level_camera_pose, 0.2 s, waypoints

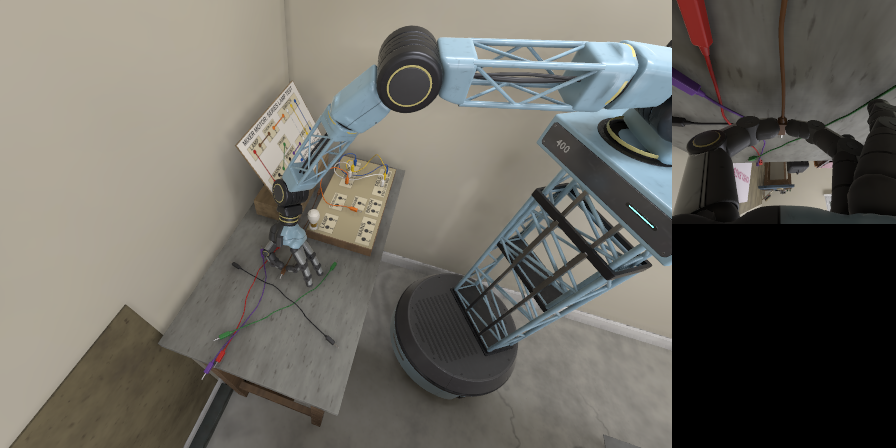R -116 900 500, -8 90 -44, 95 -7 -30, 6, tips 0 -18 157, 30 112 167, 0 12 160, -30 97 176. Base. Camera 1732, 5 79 61, 100 -6 0
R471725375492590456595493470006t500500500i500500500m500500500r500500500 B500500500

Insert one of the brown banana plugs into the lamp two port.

R471721375493590456595493470000t500503499i500492505m500494497r500497501
